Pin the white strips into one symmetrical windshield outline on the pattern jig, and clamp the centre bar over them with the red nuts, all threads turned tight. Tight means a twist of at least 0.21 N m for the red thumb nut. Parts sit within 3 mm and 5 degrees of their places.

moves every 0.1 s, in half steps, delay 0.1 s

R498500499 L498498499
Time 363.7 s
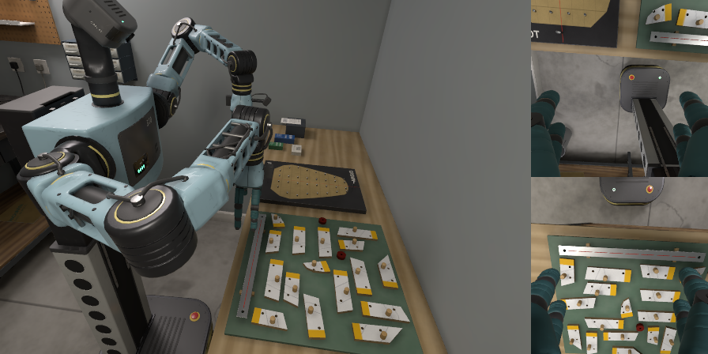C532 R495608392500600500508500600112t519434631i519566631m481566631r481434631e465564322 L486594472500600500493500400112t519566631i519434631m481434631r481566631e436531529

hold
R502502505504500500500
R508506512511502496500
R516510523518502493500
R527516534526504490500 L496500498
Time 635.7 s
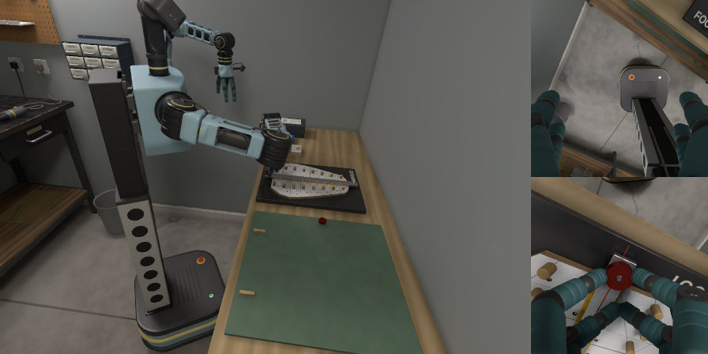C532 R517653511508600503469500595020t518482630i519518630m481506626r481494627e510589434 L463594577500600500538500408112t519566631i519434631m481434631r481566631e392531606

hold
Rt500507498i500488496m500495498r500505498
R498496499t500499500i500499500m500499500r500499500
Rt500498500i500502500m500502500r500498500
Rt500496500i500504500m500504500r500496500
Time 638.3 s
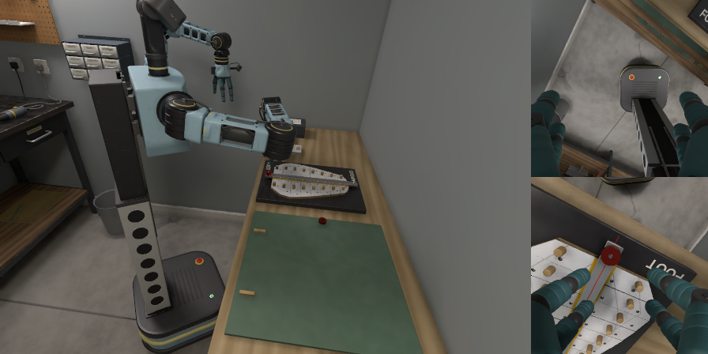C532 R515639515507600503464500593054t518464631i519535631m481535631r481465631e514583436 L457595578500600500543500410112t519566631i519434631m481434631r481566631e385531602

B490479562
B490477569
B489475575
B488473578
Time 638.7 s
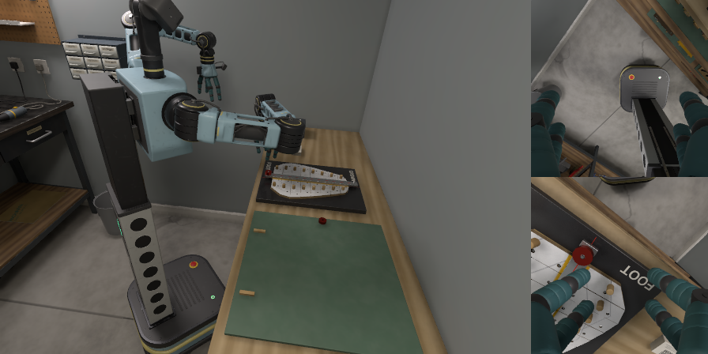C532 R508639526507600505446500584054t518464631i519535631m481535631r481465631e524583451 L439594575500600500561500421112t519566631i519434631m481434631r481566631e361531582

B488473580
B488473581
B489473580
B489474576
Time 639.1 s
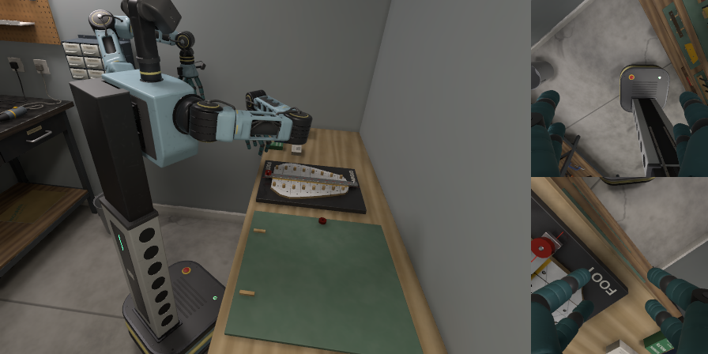C532 R497639537505600506428500569054t518464631i519535631m481535631r481465631e530583467 L419594568500600500578500437112t519566631i519434631m481434631r481566631e341531556

B489476571
B490478565
B491481557
B493484547
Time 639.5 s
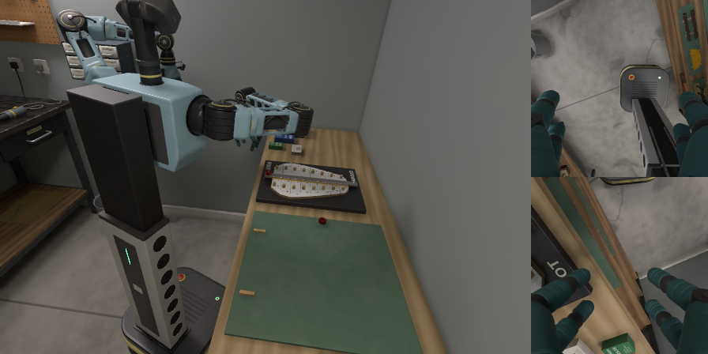C532 R488639543504600507416500555054t518464631i519535631m481535631r481465631e533583479 L405594560500600500588500452112t519566631i519434631m481434631r481566631e332531538

B494488537
B496491527
B497495515
hold
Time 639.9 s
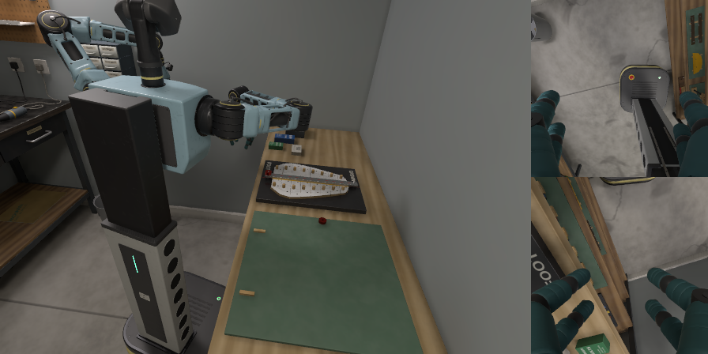C532 R481639546503600507410500544054t518464631i519535631m481535631r481465631e533583488 L396594553500600500593500463112t519566631i519434631m481434631r481566631e326531522

hold
hold
hold
hold
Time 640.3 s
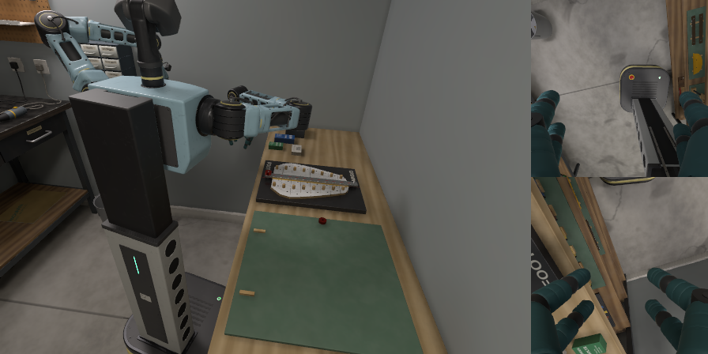C532 R480639546503600507410500544054t518464631i519535631m481535631r481465631e533583488 L396594553500600500593500463112t519566631i519434631m481434631r481566631e326531521

R512500488500490500500
R528504477500478500500
R553508460500458500500
R573512445500440500500
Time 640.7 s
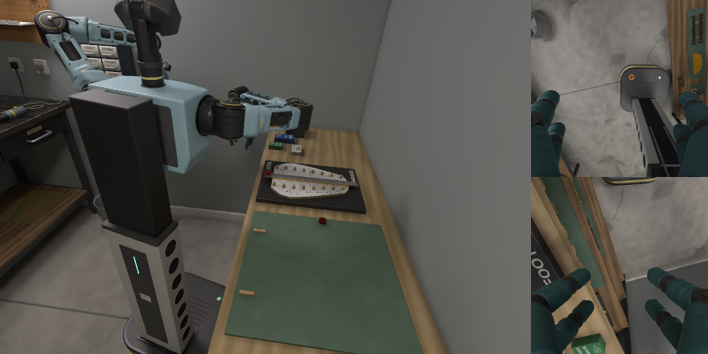C532 R483639544503600508407500537054t518464631i519535631m481535631r481465631e536583484 L396594553500600500593500463112t519566631i519434631m481434631r481566631e326531521

R595514424500422500500
R608514410500408500500
R614510397500400500500
R613504388498396499500
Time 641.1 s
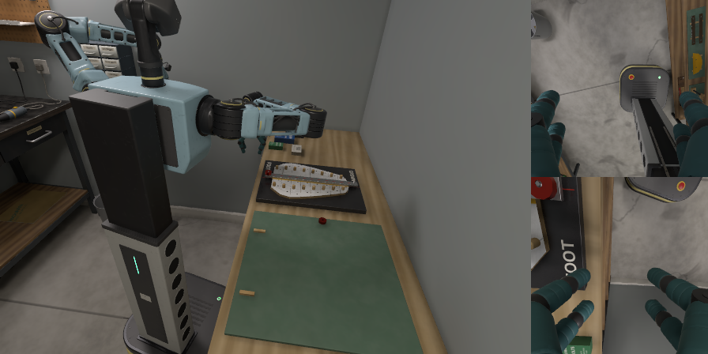C532 R496642534499600509400499499054t518464631i519535631m481535631r481465631e544582469 L396594553500600500593500463112t519566631i519434631m481434631r481566631e326531521

R612500381498396499500
R607498377498396499500
R602500370498396499500
R598500364498394499500
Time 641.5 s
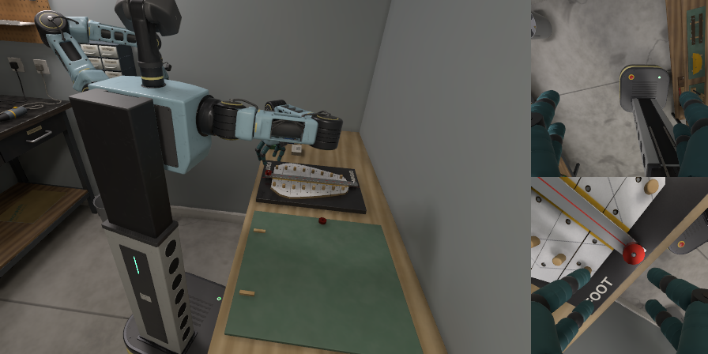C532 R518642512494600507423499436054t518464631i519535631m481535631r481465631e546577434 L396594552500600500593500463112t519566631i519434631m481434631r481566631e326531522

R595500356498394499500
R591498350498394499500e438470359
R587498344499396497500
R582498340498396499500
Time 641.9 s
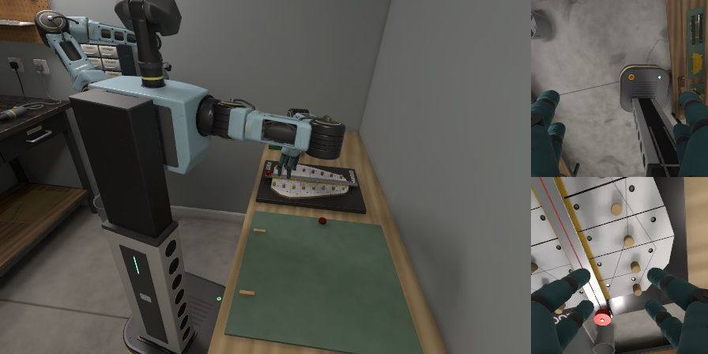C532 R534642488492600502475500403054t518464631i519535631m481535631r481465631e537571409 L396594552500600500593500463112t519566631i519434631m481434631r481566631e326531522

R580498334498396499500
R578504335498396499500e414472418
R573532346498406499500e430480440
R562564366498418499500e452490461
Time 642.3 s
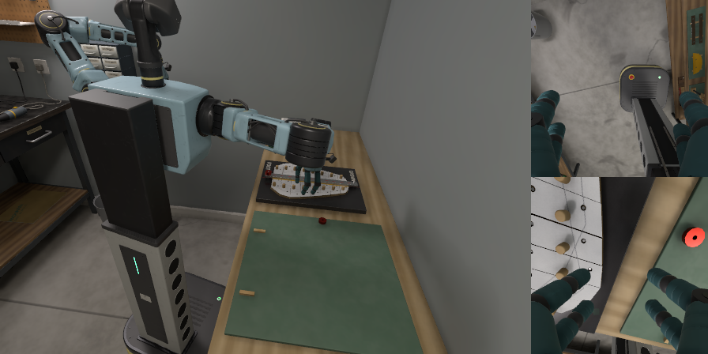C532 R548643461492600498535501406054t518464631i519535631m481535631r481465631e522566393 L396594552500600500593500463112t519566631i519434631m481434631r481566631e327531522

R549576395498436499500
R534570423498454499500
R520546454498474499500
R508522477499488497500
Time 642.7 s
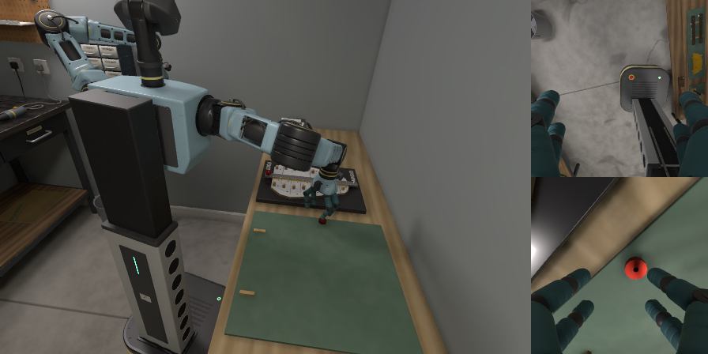C532 R556655444493600495566501425054t518464631i519535631m481535631r481465631e519566391 L396594552500600500593500463112t519566631i519434631m481434631r481566631e326530522

hold
hold
hold
hold
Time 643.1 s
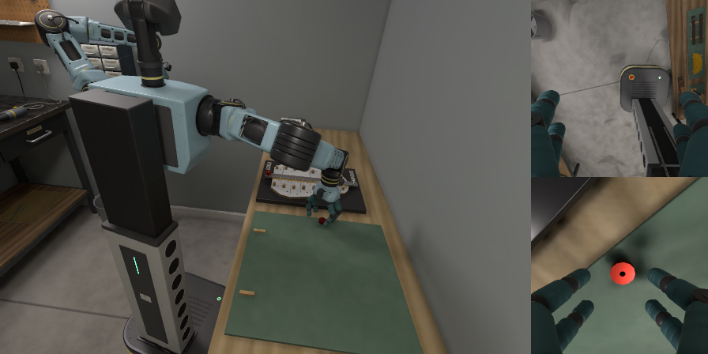C532 R557656442494600494569500427054t518464631i519535631m481535631r481465631e519565391 L396594552500600500593500463112t519566631i519434631m481434631r481566631e327530522

hold
R499500502
hold
R497498503
R497498501
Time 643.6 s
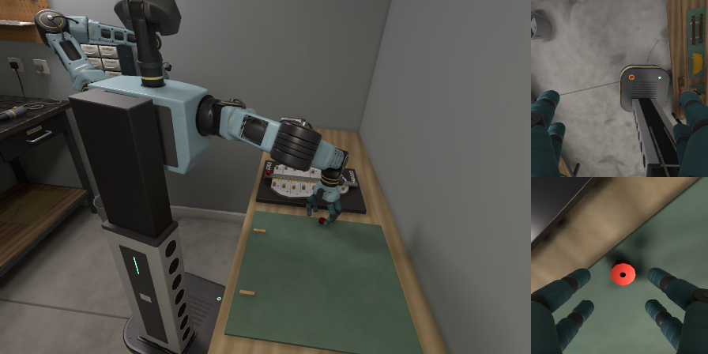C532 R557656442494600494568500427054t518464631i519535631m481535631r481465631e519566391 L396594552500600500593500463112t519566631i519434631m481434631r481566631e327530522

hold
hold
R498504490500504500500t500512500i500488500m500488500r500512500
R494510484500506500500
R494516484t500512500i500488500m500488500r500512500
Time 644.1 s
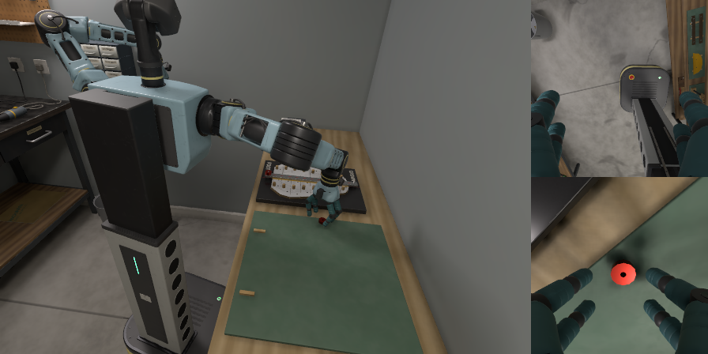C532 R557657442494600494567500426039t518473631i519528631m481528631r481472631e519565391 L396594552500600500593500463112t519566631i519434631m481434631r481566631e327530522

R496518489t500512500i500488500m500488500r500512500
R497518497t500502499i500497499m500497499r500503499
R498518499t500507498i500489497m500489497r500510497
Rt500501500i500500501m500496500r500505500
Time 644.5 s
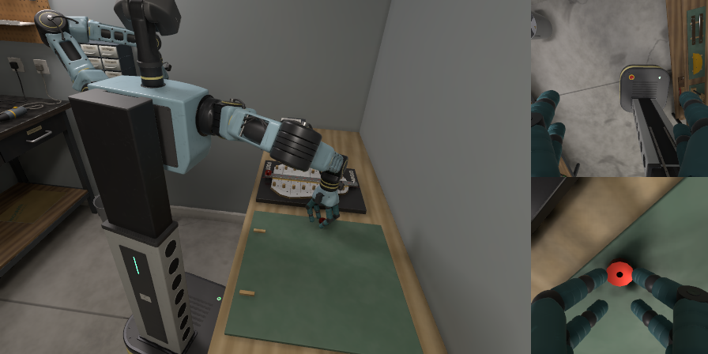C532 R556660440494600494566500425023t518480630i519520630m481519630r481481630e520566392 L396594552500600500593500463112t519566631i519434631m481434631r481566631e327530522

Rt500499501i500501501r500503501
Rm500502501r500499501
Rt500505498i500490497m500494498r500505498
Rt500512496i500482493m500485494r500514494
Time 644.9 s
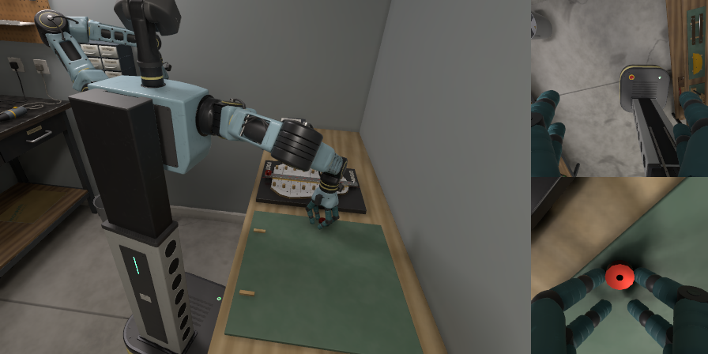C532 R556661440494600494566500425024t518480631i519520631m481516631r481484630e520566392 L396594552500600500593500463112t519566631i519434631m481434631r481566631e327530522

Rt500515494i500477490m500480491r500519491
Ri500479491r500515493
Rt500515495i500477491m500489495r500511496
R498494499r500510496
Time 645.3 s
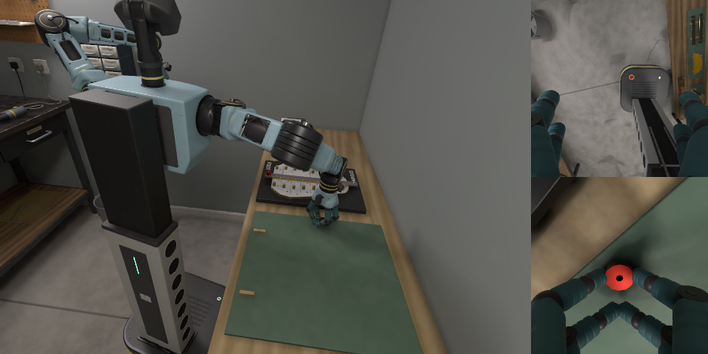C532 R556661440494600494567500425020t518482630i519518631m481505627r481494627e520566392 L396594552500600500593500463112t519566631i519434631m481434631r481566631e327530522

R498488499
R498478499i500477490r500510495e490500493
R498466499e486500492
R498454499e480496487
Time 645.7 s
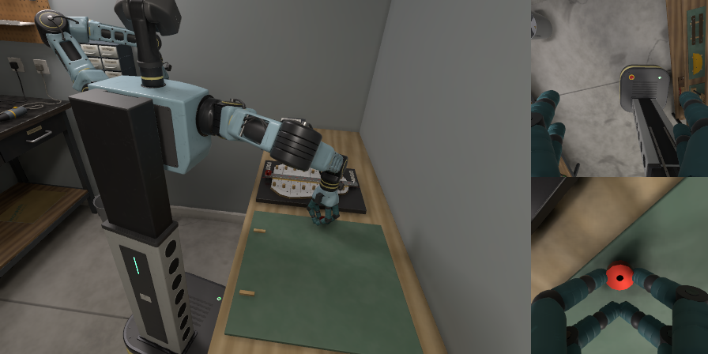C532 R556659440494600494567500425020t518482630i519519631m481505627r481494627e519565391 L396594552500600500593500463112t519566631i519434631m481434631r481566631e327530522

R498444499
R499444497
R500448500
R509450510499492502500
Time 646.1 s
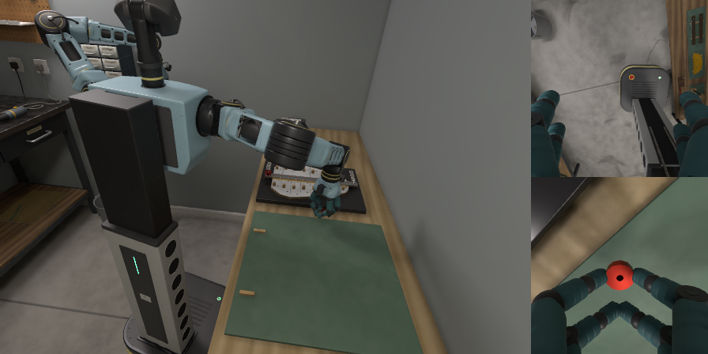C532 R556649440494600494566500425020t518482630i519519631m481505627r481494627e515564389 L396594552500600500593500463112t519566631i519434631m481434631r481566631e327531522

R521450527499480502500
R542462549499462502500
R561480569500446500500e568522548
R582494591500428500500e590532573
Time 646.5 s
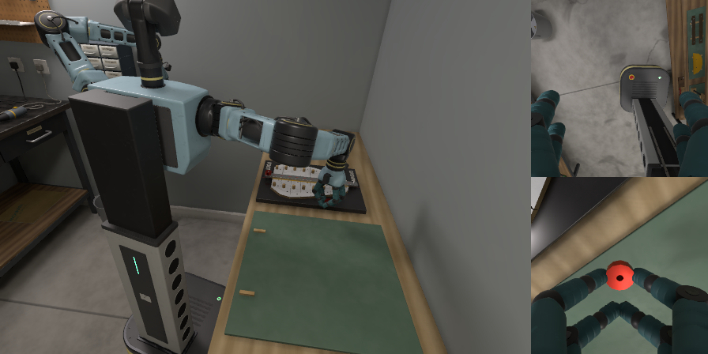C532 R562642447495600493579500439020t518482630i519519631m481505627r481494627e521564393 L396594552500600500593500463112t519566631i519434631m481434631r481566631e326531522

R596498609501416498500e597538591
R606500622501410498500e597536611
R608498627501406498500e588536622
R609500629501406498500
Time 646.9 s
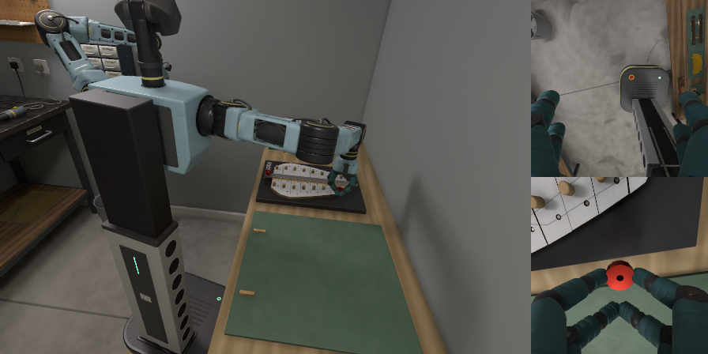C532 R577642464497600491598501478020t518482630i519519631m481505627r481494627e533569405 L396594552500600500593500463112t519566631i519434631m481434631r481566631e326530522

R607498629502406496500
R596498619502414496500
R583500605502424496500
R563510580502442496500
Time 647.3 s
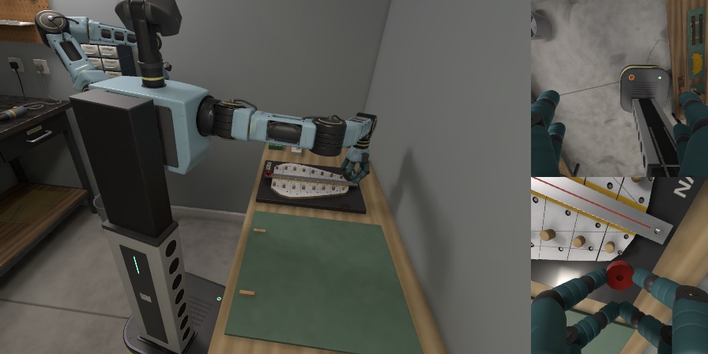C532 R597642487501600492594502535020t518482630i519519631m481505627r481494627e546577434 L396594552500600500593500463112t519566631i519434631m481434631r481566631e326531521

R545520557502458496500
R526522531500476496500
R511518514
R504512502
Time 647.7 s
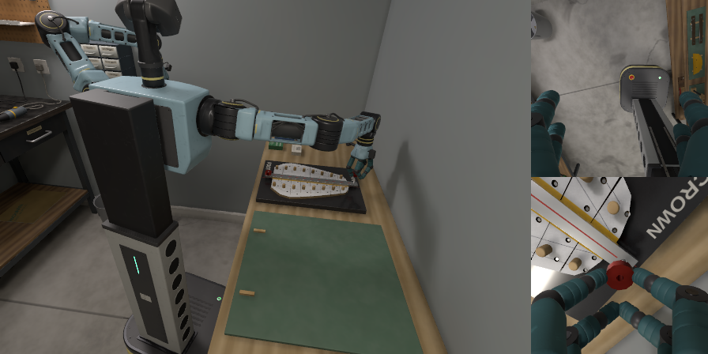C532 R603645495503600492586501552020t518482630i519519631m481505627r481494627e547580444 L396594552500600500593500463112t519566631i519434631m481434631r481566631e326531521

hold
R498502499
R498500499501500498500
hold
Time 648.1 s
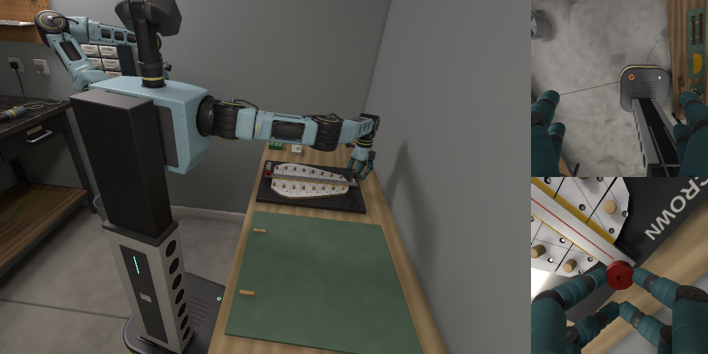C532 R603647495504600492585500552020t518482630i519519631m481505627r481494627e547580445 L396594552500600500593500463112t519566631i519434631m481434631r481566631e326531521

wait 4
R496496498
hold
hold
hold
R498504495503500499500
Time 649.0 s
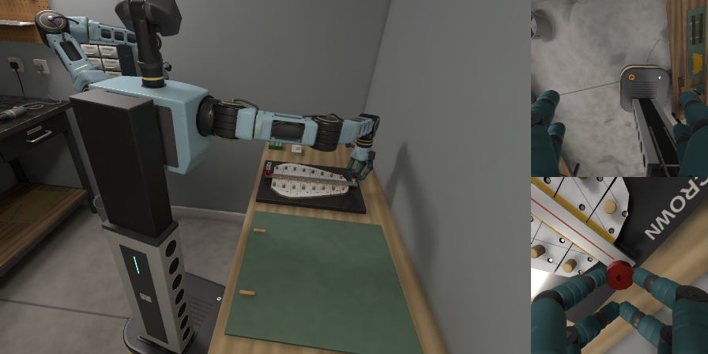C532 R603647495505600493585500552020t518482630i519519631m481505627r481494627e547580445 L396594552500600500593500463112t519566631i519434631m481434631r481566631e326531521

R501510494503500497500
R501514494
R500512496
R499510497
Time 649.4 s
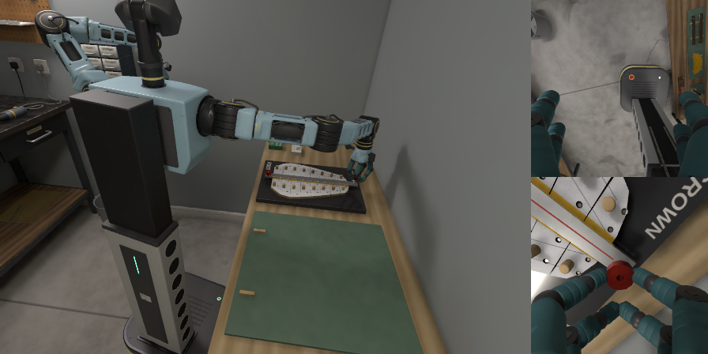C532 R604649494506600494585498552020t518482630i519519631m481505627r481494627e547580444 L396594552500600500593500463112t519566631i519434631m481434631r481566631e326531521

R496512498
R498512499
R496512498
R498510499
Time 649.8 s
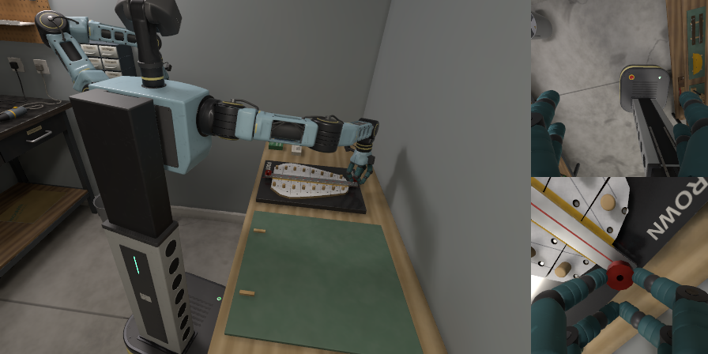C532 R604651494506600494585498552020t518483630i519519631m481505627r481494627e547581444 L396594552500600500593500463112t519566631i519434631m481434631r481566631e326531521

R496508498
hold
R496502498t500513495m500491495r500509495
hold
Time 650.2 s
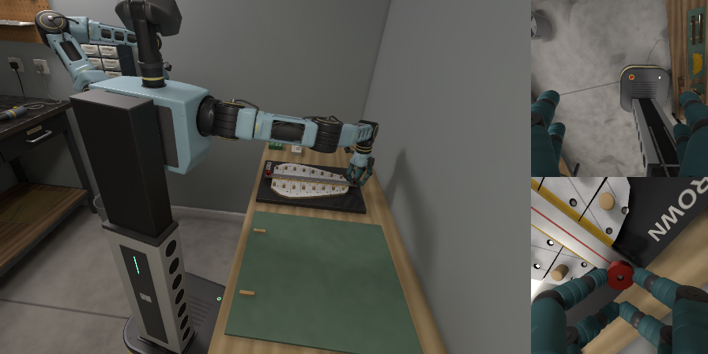C532 R604653494506600494585498552020t518483630i519519631m481505627r481494627e547581444 L396594552500600500593500463112t519566631i519434631m481434631r481566631e326531521

hold
R496498498500506500500
R495498498500518500500
R491498496500540500500
R486498496498564499500
